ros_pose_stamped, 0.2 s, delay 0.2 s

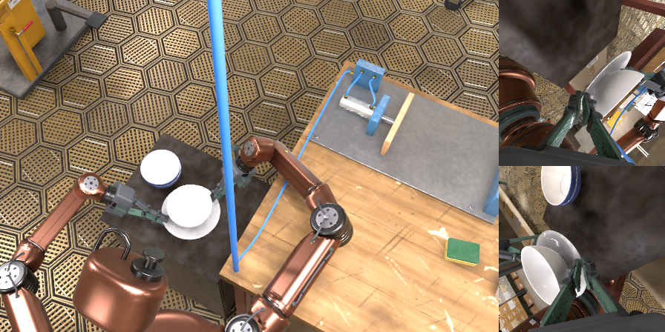R 645 -274 830, -7 58 -81, 20 -79 -58, 7. L 614 -79 828, -41 -73 -55, 9 -64 77, 5. Camera -137 -175 2485, 46 -13 -88, -27 -96 0
right_pose: {position: {x: 0.6452, y: -0.2745, z: 0.8299}, orientation: {x: -0.947, y: -0.105, z: 0.001, w: 0.304}}
right_gripper: {position: 0.0067}
left_pose: {position: {x: 0.6136, y: -0.0794, z: 0.8285}, orientation: {x: 0.880, y: -0.048, z: -0.211, w: 0.424}}
left_gripper: {position: 0.0051}

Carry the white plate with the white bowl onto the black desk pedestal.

right_pose: {position: {x: 0.6499, y: -0.2671, z: 0.8124}, orientation: {x: -0.948, y: -0.116, z: 0.001, w: 0.297}}
right_gripper: {position: 0.0000}
left_pose: {position: {x: 0.6152, y: -0.0723, z: 0.8109}, orientation: {x: 0.883, y: -0.037, z: -0.208, w: 0.418}}
left_gripper: {position: 0.0000}
